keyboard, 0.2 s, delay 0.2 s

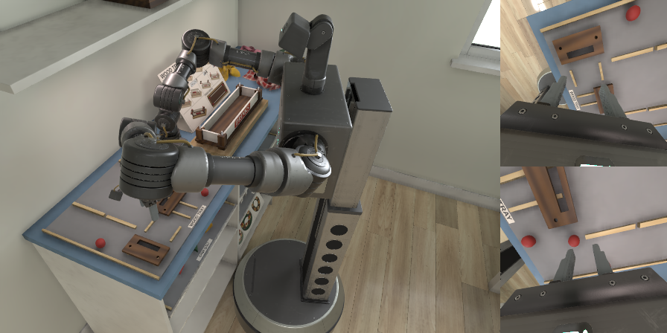R -262 851 951, -1 100 0, -93 -1 37, 34. L -284 787 668, 0 100 0, -64 -1 77, 62. Base. Camera 948, 2 67 74, 100 -3 0

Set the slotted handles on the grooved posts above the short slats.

R> a3 f3 s47 z50 L> a2 r2 s3 q8
